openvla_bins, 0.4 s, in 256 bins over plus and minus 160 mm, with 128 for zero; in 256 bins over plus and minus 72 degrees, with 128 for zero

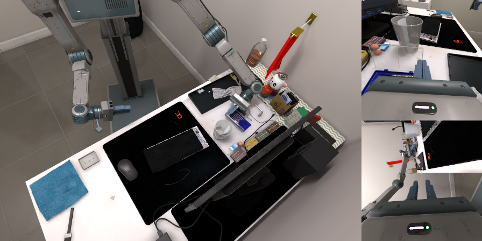R -260 -55 952, 89 -13 44, -33 48 81, 20. L 260 -33 1079, -70 71 3, -67 -68 31, 1. Camera 1720, 6 -46 -89

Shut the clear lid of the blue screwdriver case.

128 128 128 128 128 128 46 132 124 129 128 128 128 7
